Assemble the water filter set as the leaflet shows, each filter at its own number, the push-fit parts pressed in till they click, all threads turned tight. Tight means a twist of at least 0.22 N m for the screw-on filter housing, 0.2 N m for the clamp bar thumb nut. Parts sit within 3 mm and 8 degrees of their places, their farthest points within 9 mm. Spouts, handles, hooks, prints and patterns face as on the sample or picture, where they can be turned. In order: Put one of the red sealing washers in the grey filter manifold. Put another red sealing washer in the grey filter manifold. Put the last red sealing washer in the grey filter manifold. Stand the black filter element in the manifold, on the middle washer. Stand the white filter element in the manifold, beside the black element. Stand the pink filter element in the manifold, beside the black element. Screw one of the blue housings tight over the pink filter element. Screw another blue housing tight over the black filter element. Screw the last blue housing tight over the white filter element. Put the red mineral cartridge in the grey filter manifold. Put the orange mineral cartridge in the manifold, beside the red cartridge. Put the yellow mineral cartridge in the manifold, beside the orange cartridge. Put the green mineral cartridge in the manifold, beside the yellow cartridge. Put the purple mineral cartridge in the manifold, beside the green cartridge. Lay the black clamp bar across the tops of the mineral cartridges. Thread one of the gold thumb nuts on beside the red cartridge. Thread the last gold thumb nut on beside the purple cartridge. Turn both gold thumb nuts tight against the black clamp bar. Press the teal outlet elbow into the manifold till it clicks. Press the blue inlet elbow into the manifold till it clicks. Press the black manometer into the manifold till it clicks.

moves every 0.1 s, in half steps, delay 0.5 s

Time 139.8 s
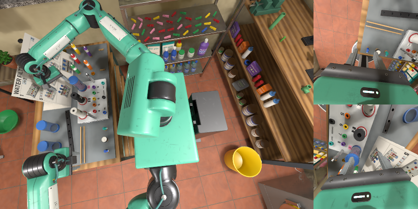C571 R363685340501600500434501425075e423628408 L408680240500600500479500598050e434637151

R480500459500424500500
R481500461499424501500
R481500461499424501500
R481502458501422501500e474500456
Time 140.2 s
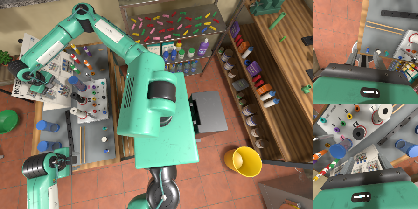C571 R358685331500600501486501401075e417628400 L408681240500600500479500598050e434637151

R481502458501422501500
R480500459499424501500
R481502461500424500500
R481502461500422500500
